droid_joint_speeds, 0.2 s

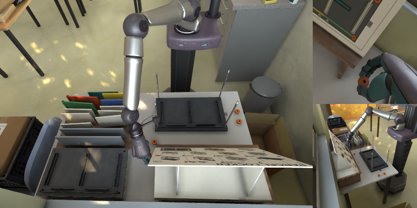R joints 40 78 25 63 18 22 -61, 663 -190 65, -7 16 -98, 98 17 -5, 19, tips 15 30 124, 24 61 125, 6 66 125, -10 40 59, -21 40 54. Torso joints 800. Base. Camera 964 -89 917, -57 -7 -82, -4 100 -6

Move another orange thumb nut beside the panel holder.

[0.18, 0.13, 0.09, -0.37, -0.24, 0.74, -0.53, 0.96, 0.000, 0.000, 0.000, 0.000, 0.005, 0.004, 0.000, 0.000, 0.000, 0.000, 0.004, -0.007, -0.001, 0.004, -0.005, -0.003, 0.000, 0.000, 0.00]
